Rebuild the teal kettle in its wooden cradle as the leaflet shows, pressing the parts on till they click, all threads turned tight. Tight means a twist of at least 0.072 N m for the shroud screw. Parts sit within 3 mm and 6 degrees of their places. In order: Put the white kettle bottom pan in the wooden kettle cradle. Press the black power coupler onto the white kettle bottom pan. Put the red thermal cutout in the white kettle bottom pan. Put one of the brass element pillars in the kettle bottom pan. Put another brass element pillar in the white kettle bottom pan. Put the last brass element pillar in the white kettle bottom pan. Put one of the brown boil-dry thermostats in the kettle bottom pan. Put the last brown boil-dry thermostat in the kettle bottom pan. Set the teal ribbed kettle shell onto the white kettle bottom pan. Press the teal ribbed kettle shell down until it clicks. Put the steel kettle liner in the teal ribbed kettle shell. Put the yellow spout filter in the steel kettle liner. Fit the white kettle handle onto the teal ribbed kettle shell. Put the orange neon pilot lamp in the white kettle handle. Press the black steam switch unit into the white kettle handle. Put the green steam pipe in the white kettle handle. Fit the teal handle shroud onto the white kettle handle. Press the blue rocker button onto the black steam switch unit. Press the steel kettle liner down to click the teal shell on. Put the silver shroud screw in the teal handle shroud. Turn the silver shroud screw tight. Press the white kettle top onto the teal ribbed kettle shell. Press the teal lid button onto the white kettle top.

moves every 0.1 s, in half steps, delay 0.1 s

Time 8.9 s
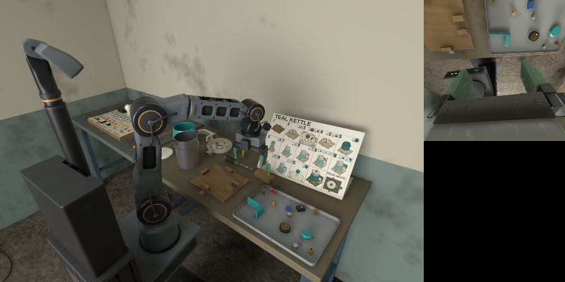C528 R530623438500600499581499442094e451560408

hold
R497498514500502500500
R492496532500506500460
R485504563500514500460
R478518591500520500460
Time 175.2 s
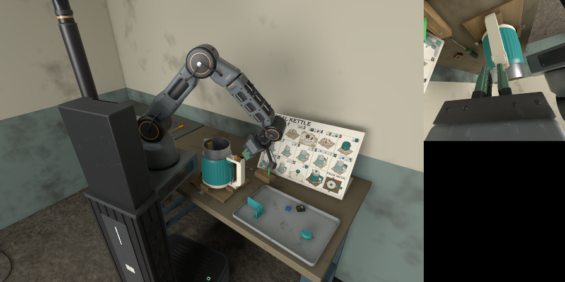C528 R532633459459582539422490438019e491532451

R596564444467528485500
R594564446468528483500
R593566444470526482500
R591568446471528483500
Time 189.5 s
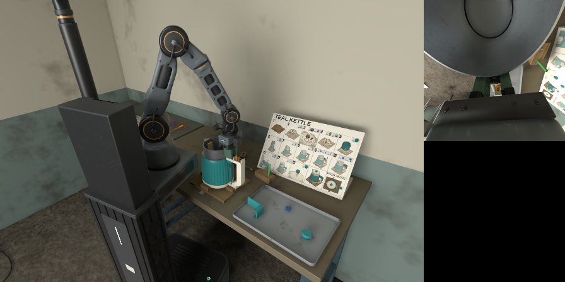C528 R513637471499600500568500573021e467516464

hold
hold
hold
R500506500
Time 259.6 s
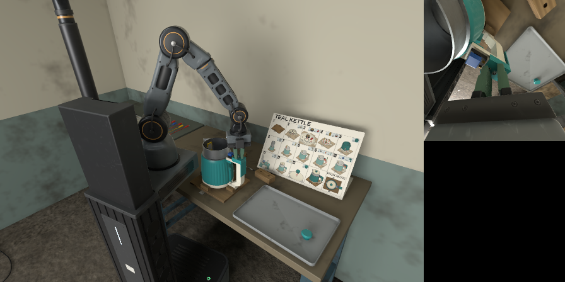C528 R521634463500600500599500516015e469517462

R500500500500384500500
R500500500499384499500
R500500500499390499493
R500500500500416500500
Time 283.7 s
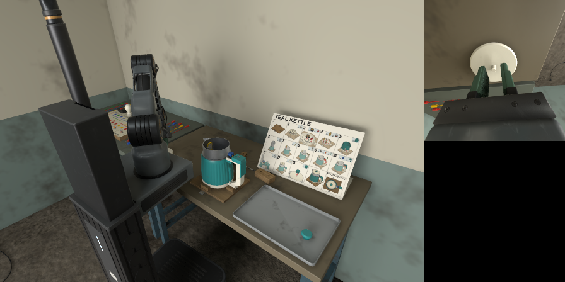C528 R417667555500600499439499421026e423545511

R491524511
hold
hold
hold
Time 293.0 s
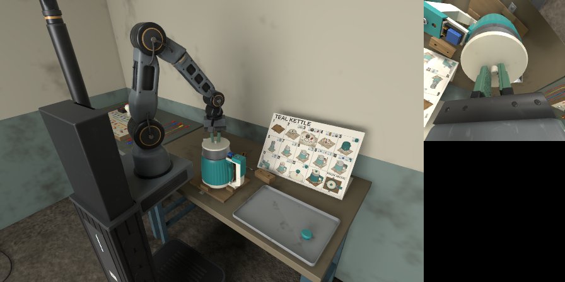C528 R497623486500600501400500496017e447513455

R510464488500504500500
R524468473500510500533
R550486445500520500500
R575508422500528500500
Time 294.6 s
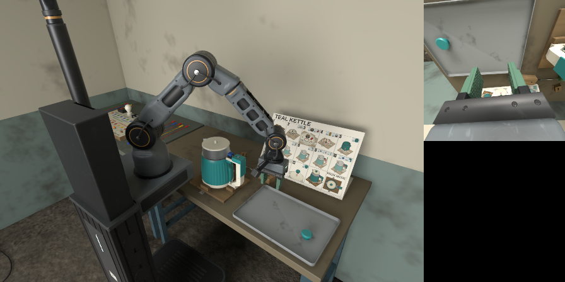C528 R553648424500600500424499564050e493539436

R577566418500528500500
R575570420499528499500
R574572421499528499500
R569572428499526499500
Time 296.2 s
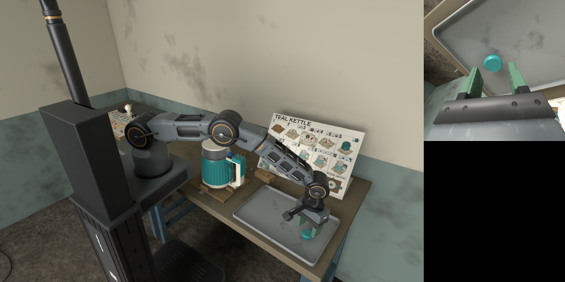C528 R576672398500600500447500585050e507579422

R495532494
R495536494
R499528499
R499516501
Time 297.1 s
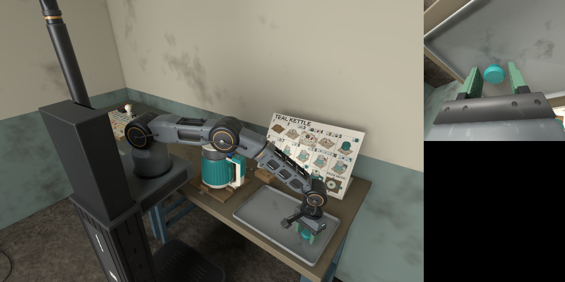C528 R575680397500600500447500585050e508585422

hold
R500500500500500500460
R500500500500500500463
hold
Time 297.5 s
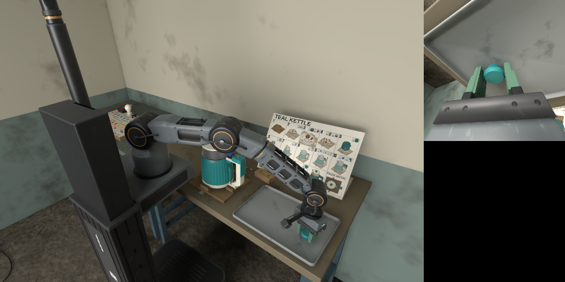C528 R575680397500600500447500585036e508585422

hold
R501490501
R498480504
R490466512500496500500
R478456523500494500500
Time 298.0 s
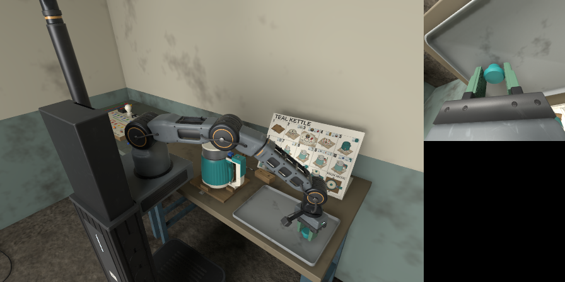C528 R575677398500600500447500585036e508583422

R459440546500488500500
R439428567500482500500
R429422579500480500500
R426424582500480503500
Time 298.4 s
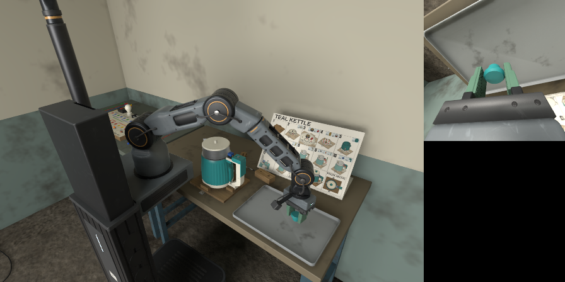C528 R563662411501600500437501578036e502556429

R426430582500480503500
R424430583501478501500
R424432583501478501500
R424434583501478501500
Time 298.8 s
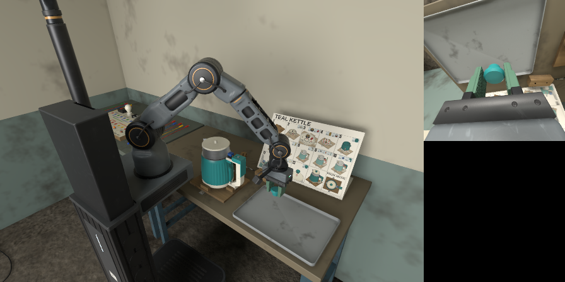C528 R550649426501600500427501569036e493540436

R423436585501478501500
R422436586501478501500
R423438587500478503500
R423440587500478503500
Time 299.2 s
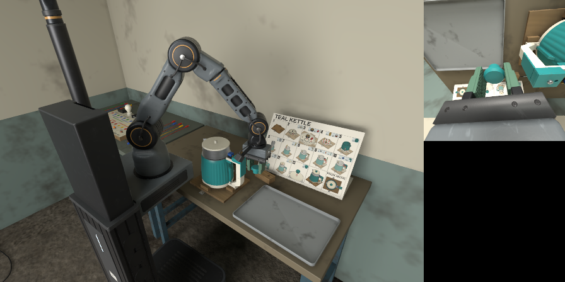C528 R534635444501600500417501556036e478525445

R421442589501478501500
R420442590501476501500
R420446590501476501500
R418452592501476501500
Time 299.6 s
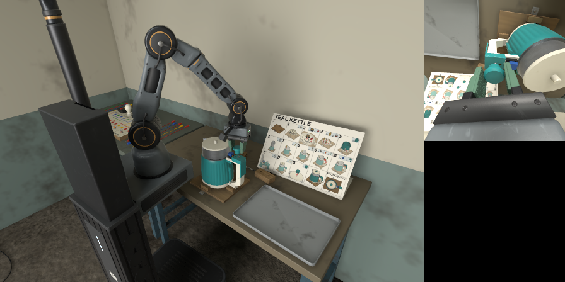C528 R517623463500600500409501541036e459515452

R417460593501476501500
R418472592501478501500
R439496570501482501500
R464518544501488501500
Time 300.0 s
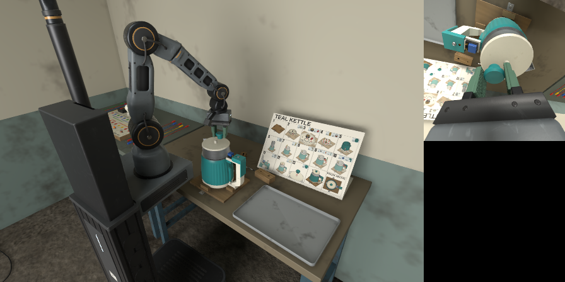C528 R501616482501600500403501526036e444512452

R484520521
hold
hold
hold
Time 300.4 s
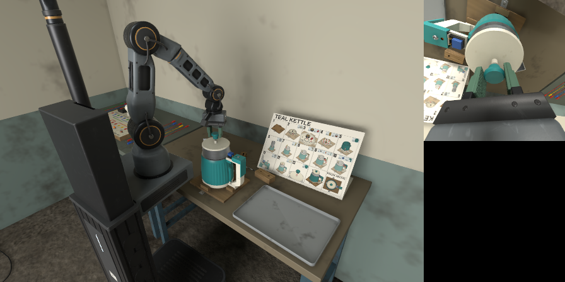C528 R497619486500600500403500523036e444512453

hold
hold
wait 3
R500508500
R499516499
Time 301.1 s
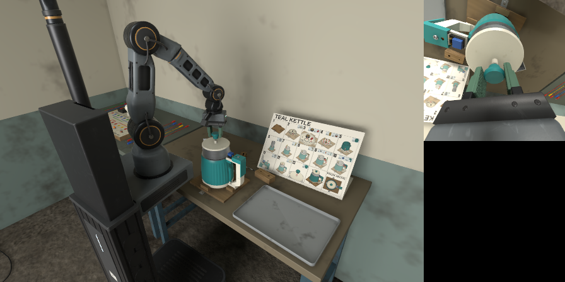C528 R498619486500600500403500523036e444512453

R499518499
R499514499
R500512500
R500514500
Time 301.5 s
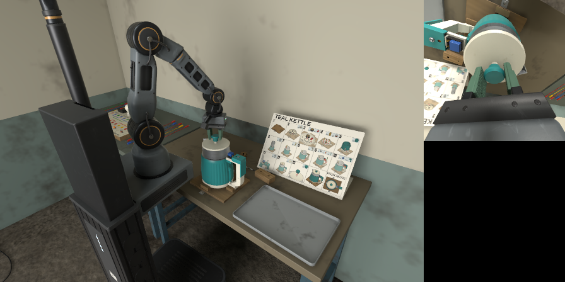C528 R497622486500600500403500523036e446512455

R500514500
R500512500
R500512500
R500512500
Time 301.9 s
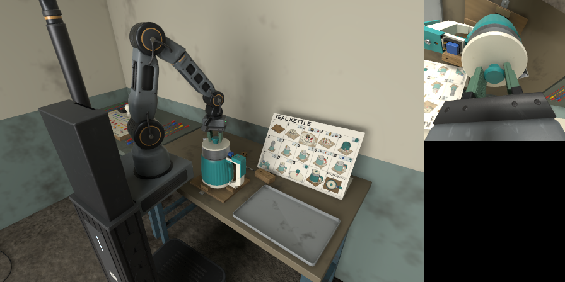C528 R497625486500600500403500523036e448513456

R500516500
R500520500
R501522501
R501526501
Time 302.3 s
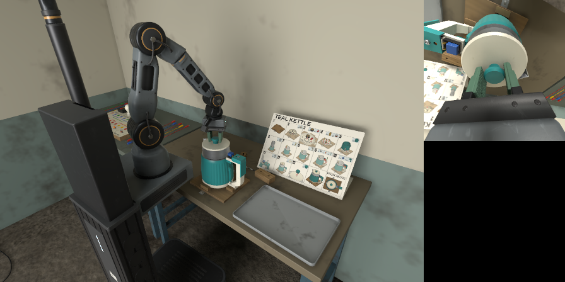C528 R497625486500600500403500523036e448513456

R501528501
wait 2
R501516501
R500504500
R500502500
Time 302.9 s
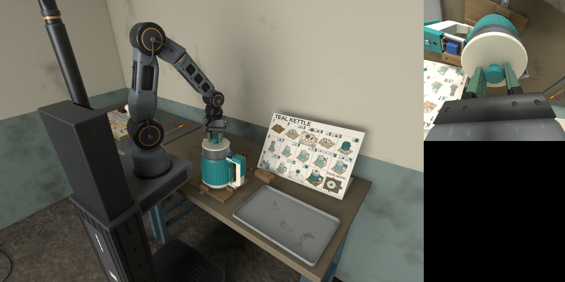C528 R497625486500600500403500523036e448513456

R500502500500500500510
R501502501500500500505
hold
hold
hold
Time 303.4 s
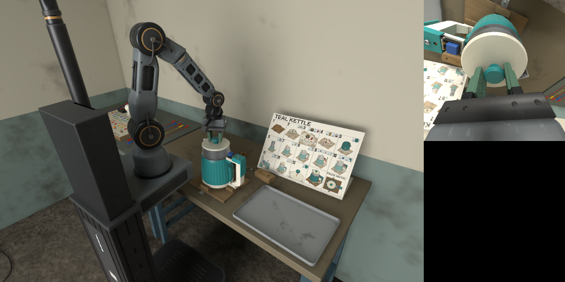C528 R497625486500600500403500523036e448513456

hold
hold
hold
R500490500
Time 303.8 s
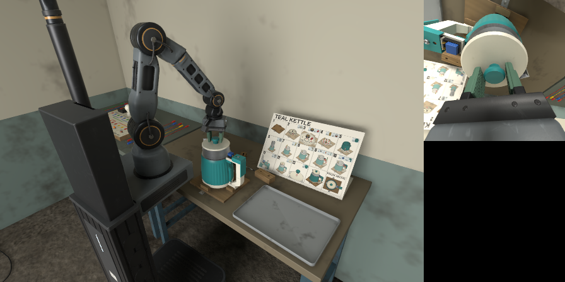C528 R497625486500600500403500523041e448513456

R500480500
R500468500
R499462499
R493456501
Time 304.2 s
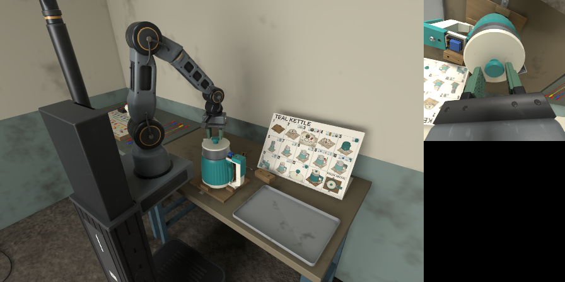C528 R497620486500600500403500523041e445512454

R484452506500500500539
R464438517
R442424526
R424426532
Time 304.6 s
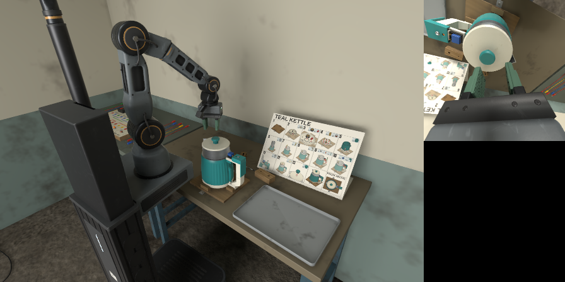C528 R492608488500600500403500523041e436511449

R419440536
R435472530
R457500521500500503500
R478510509
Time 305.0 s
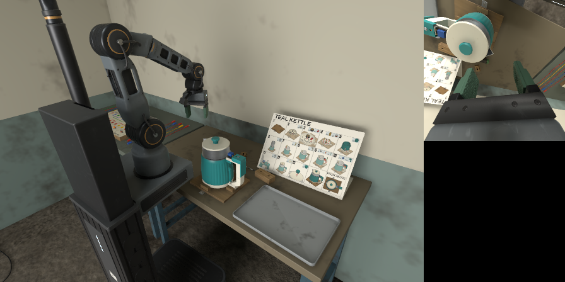C528 R477599495501600500403501523078e426512438

hold
hold
R500502500
hold
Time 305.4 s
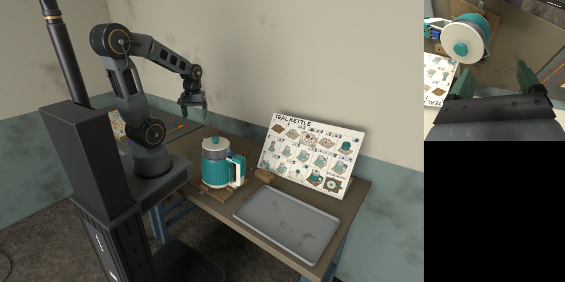C528 R476599495500600500403500523080e426512438

hold
hold
hold
hold
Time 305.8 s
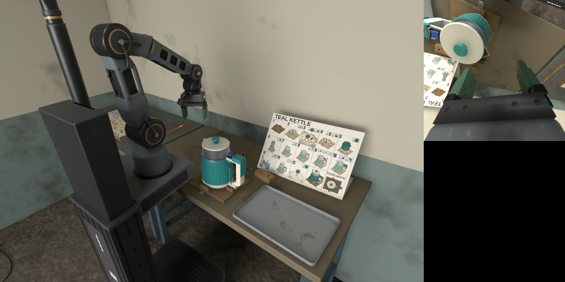C528 R476600496500600500403500523080e426512438

hold
hold
hold
hold
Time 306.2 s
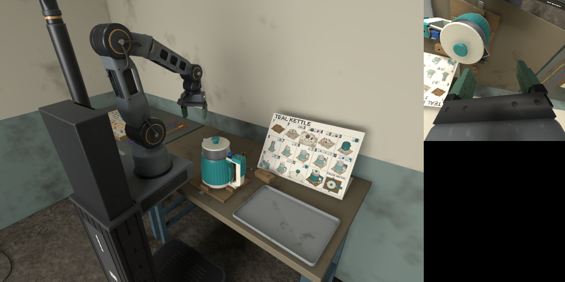C528 R476600496500600500403500523080e426512438

done
